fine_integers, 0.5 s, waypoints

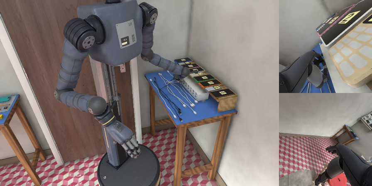R 340 -301 209, 0 0 -100, 99 17 0, 96, tips 15 -12 123, 21 106 124, 4 106 125, -13 107 122, -28 104 102. L 111 600 20, -15 14 -98, 73 -65 -21, 1, tips 17 -36 105, 18 -59 108, 7 -45 62, -10 -43 56, -22 -42 50. Base. Camera 752 -673 830, -55 64 -54, 78 62 -5
33957,-30112,20909,-20216,-24036,42,9600,1497,-1208,12305,2111,10571,12422,395,10637,12530,-1255,10676,12160,-2817,10440,10220,11105,60011,2021,-26921,-12018,1180,138,1670,-3585,10549,1810,-5923,10805,655,-4523,6246,-992,-4313,5565,-2156,-4210,5048,0,0,0

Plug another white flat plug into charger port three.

34000,-30016,20930,-20218,-24038,58,9600,1492,-1200,12307,2112,10562,12425,393,10631,12533,-1256,10666,12164,-2816,10434,10224,11524,60571,2018,-26608,-12728,1249,0,2057,-5289,9742,2309,-4024,9407,653,-4525,6237,-1005,-4329,5545,-2125,-4168,5085,6,0,-6
